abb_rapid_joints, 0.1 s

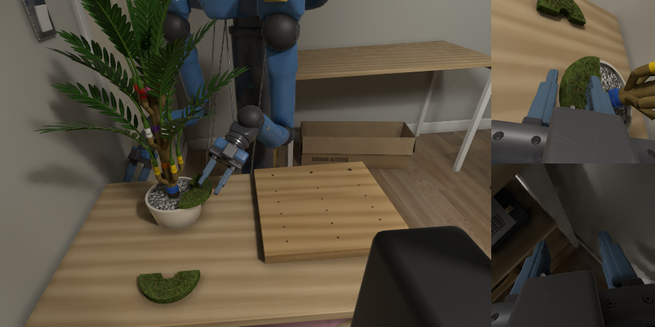R joints -7 -21 127 -7 -64 10, 449 -198 639, 68 -3 -74, -5 -100 0, 60. L joints 5 -10 140 10 -70 25, 515 216 804, 87 -9 -49, 19 -85 49, 36. Torso joints 438. Base. Camera 982 624 1264, -71 -45 -55, -50 86 -6
T_ROB_R: MoveAbsJ [-6.5,-21.1,127.3,-6.9,-64.2,9.9], vmax, fine, tool0;
T_ROB_R: g_MoveTo 60.5;
T_ROB_L: MoveAbsJ [4.7,-9.7,139.7,9.7,-70.1,25.5], vmax, fine, tool0;
T_ROB_L: g_MoveTo 36.5;
Set_torso [438.0];
Set_base [0.0,0.0,0.0];

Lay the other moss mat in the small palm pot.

T_ROB_L: MoveAbsJ [4.7,-9.6,139.8,9.6,-70.3,25.5], vmax, fine, tool0;
T_ROB_L: g_MoveTo 31.9;
